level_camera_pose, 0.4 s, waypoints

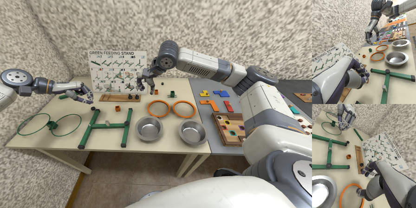R -48 349 432, 2 100 2, -81 1 59, 45, tips 15 17 124, 24 77 125, 6 77 125, -10 40 66, -22 39 60. L -319 363 368, 40 91 -4, -69 28 -66, 0, tips 15 -43 123, 24 -51 125, 6 -51 125, -10 -42 60, -22 -40 54. Base. Head -20 46. Camera 1402, 0 72 69, 100 0 0
R488587358502600502419501559045t500500500i500500500m500500500r500500500l500500500 L420591342540591496431528434000t500500500i500500500m500500500r500500500l500500500 B500500500 E500500

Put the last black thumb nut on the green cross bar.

R487587358502600502419501559046l500500499 L420591342541591496431528434000t500497499i499502499m500501500r500500499 B521553440
